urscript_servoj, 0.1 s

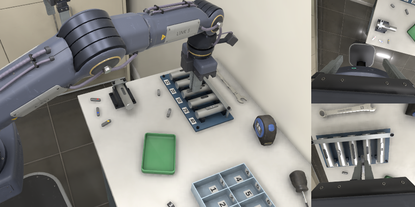R joints 5 59 12 47 -32 77 20, 653 -231 81, 0 0 -100, -17 -99 0, 7. L joints -41 23 0 93 -15 78 46, 377 8 256, 0 0 -100, 0 -100 0, 110. Torso joints 523. Camera 199 -710 699, 38 57 -73, 84 -54 2
servoj([0.0817, 1.0384, 0.2162, 0.8236, -0.5559, 1.3360, 0.3417]) # right
rq_move(239) # right
servoj([-0.7141, 0.4061, -0.0070, 1.6146, -0.2671, 1.3613, 0.7949]) # left
rq_move(0) # left
set_torso([0.523])

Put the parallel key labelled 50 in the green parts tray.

servoj([0.1501, 0.8823, 0.2141, 1.0837, -0.5498, 1.2360, 0.3525]) # right
rq_move(255) # right
servoj([-0.7138, 0.4074, -0.0073, 1.6156, -0.2677, 1.3590, 0.7951]) # left
